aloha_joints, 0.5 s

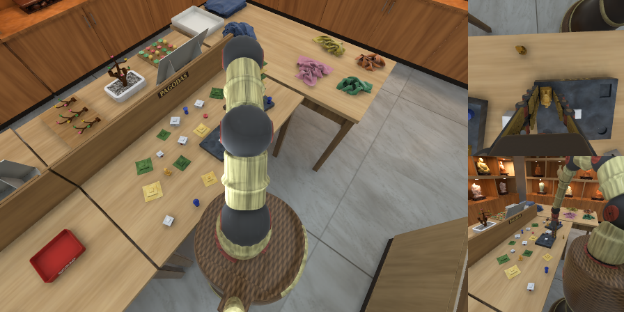R joints 64 40 36 79 0 26 129, 291 -523 831, -1 1 -100, 22 98 1, 33. Torso joints 353. Base. Camera 4 123 1828, 21 -45 -87, -90 -43 0
[1.109, 0.700, 0.632, 1.371, 0.001, 0.451, 2.251, 0.25, 0.353, 0.000, 0.000, 0.000]

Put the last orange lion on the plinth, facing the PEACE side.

[1.109, 0.676, 0.630, 1.387, 0.002, 0.460, 2.250, 0.31, 0.353, 0.000, 0.000, 0.000]
